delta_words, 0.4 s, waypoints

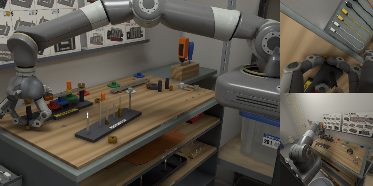R -360 465 1009, -4 100 0, -99 -5 14, 6, tips 0 -18 158, 30 116 164, 0 12 160, -30 116 164. Base. Camera 1375, 1 32 95, 100 -4 0

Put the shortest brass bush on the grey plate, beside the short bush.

R right 17 up 39 away 1 tipaway 0 close 6t500507497i500492506m500490494r500492506 B500500500
